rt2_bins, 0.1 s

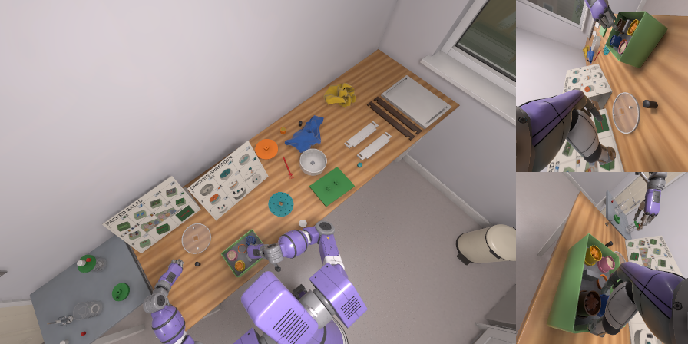R 391 -44 118, 26 -25 -93, 48 87 -10, 35, tips 15 12 124, 15 81 125, 6 44 74, -10 40 65. L 571 333 187, 58 10 -81, -18 98 0, 35, tips 15 -13 124, 15 -81 126, 7 -44 74, -10 -40 66. Base. Camera 202 -55 1471, 36 -17 -92, -61 -79 -9

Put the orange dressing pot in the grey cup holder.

0 135 116 137 127 125 133 160 128 128 128 128 128 128 128 128 128 128 128 128 128 128 128 128 128 128 162 128 128 128 128 128 128 128 128 128 128 128 128 128 128 128
